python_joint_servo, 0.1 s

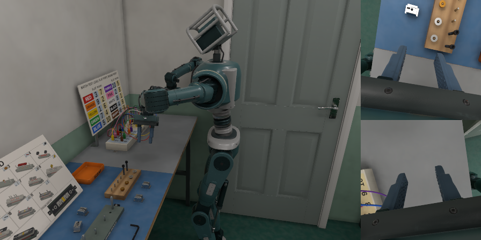R joints 95 63 -105 131 77 -101 -21, 335 -303 182, 1 -37 -93, -100 0 0, 46. L joints 102 64 -113 133 77 -98 -20, 326 312 181, 0 37 -93, 100 1 1, 46. Torso joints 492. Base. Camera -80 1369 711, 20 -91 -36, -98 -21 0
right.servo_j([1.657, 1.091, -1.830, 2.295, 1.338, -1.762, -0.370])
right.gripper.move(0.046)
left.servo_j([1.777, 1.114, -1.971, 2.323, 1.352, -1.711, -0.350])
left.gripper.move(0.046)
torso.move(0.492)
base.move(0.000, 0.000, 0.000)

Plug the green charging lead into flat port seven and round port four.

finish()
